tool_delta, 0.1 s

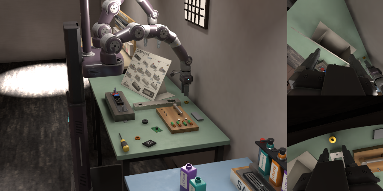R 269 859 2170, 1 100 0, 22 0 -98, 45. L 59 624 2502, -1 100 -1, 88 0 -48, 94. Base. Camera 938, 0 38 93, 100 0 0

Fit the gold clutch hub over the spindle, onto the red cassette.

R505497507500500485500 L499499500
